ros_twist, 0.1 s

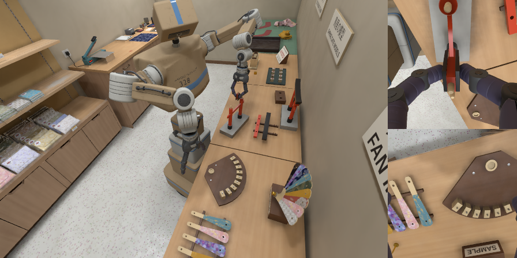R 399 -392 250, 0 0 -100, 0 100 0, 126, tips 0 -74 146, 0 74 147. L 338 130 251, -1 -13 -99, 100 -4 0, 10, tips 0 13 145, 0 -14 145. Base. Camera 733 -722 885, -49 53 -70, 79 61 -10

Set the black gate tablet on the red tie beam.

right_twist: {linear: {x: 0.000, y: 0.000, z: 0.000}, angular: {x: 0.00, y: 0.00, z: 0.00}}
right_gripper: {position: 0.126}
right_thumb: {thumb_x: 0.000, thumb_y: 0.000, thumb_z: 0.000}
right_index: {index_x: 0.000, index_y: 0.000, index_z: 0.000}
left_twist: {linear: {x: -0.003, y: -0.023, z: -0.140}, angular: {x: 0.00, y: 0.00, z: 0.00}}
left_gripper: {position: 0.000}
left_thumb: {thumb_x: 0.000, thumb_y: 0.000, thumb_z: 0.000}
left_index: {index_x: 0.000, index_y: 0.000, index_z: 0.000}
cmd_vel: {linear: {x: 0.000, y: 0.000}, angular: {z: 0.00}}
